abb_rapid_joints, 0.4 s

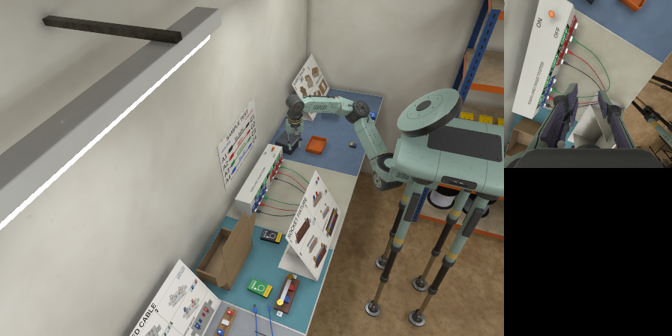R joints 50 121 -70 85 122 -110 109, 696 9 310, 0 1 -100, -89 -46 0, 35. Torso joints 602. Base. Camera 241 1319 1517, 34 -63 -70, -91 -41 -8
MoveAbsJ [50.2,121.3,-69.6,85.0,121.6,-109.8,109.2], vmax, fine, tool0;
g_MoveTo 34.7;
Set_torso [601.8];
Set_base [0.0,0.0,0.0];

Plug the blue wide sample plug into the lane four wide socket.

Set_base [-6.9,47.5,0.0];
